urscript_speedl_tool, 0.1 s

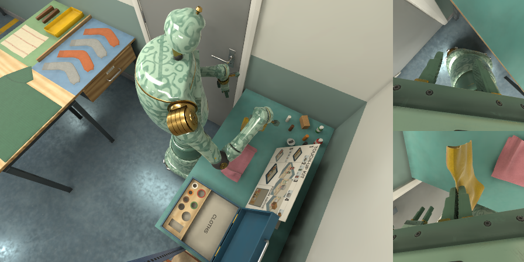R 259 1076 575, 5 93 37, -12 37 -92, 3. L 129 1190 856, 20 98 0, 2 0 -100, 54. Base. Camera 1288, -5 90 44, 100 6 0

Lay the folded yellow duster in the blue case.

speedl(in_tool([0.017, 0.094, -0.053, 0.14, -0.11, -0.21]), a=5) # right
rq_move(244) # right
speedl(in_tool([0.000, 0.000, 0.000, 0.00, 0.00, 0.00]), a=5) # left
rq_move(129) # left
set_base([0.000, 0.000, 0.00])
